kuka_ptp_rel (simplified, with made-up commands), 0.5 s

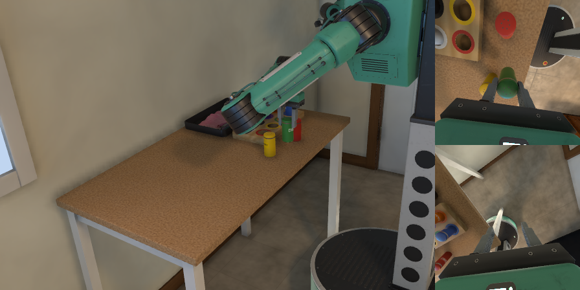R joints 109 78 -124 126 84 -75 -113, 427 -389 203, 1 0 -100, -34 -94 0, 61. L joints 47 49 -77 138 56 -97 -5, 335 174 121, 1 1 -100, -100 -1 -1, 41. Torso joints 726. Base. Camera -401 1534 779, 56 -71 -43, -81 -59 -8

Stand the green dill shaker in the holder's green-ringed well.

R: PTP_REL {A1 0.04, A2 0.11, A3 0.01, A4 0.15, A5 -0.06, A6 -0.05, A7 0.06}
L: PTP_REL {A1 4.95, A2 -11.67, A3 1.70, A4 -13.02, A5 3.46, A6 -2.37, A7 -2.46}
L: GRIP(36.7)
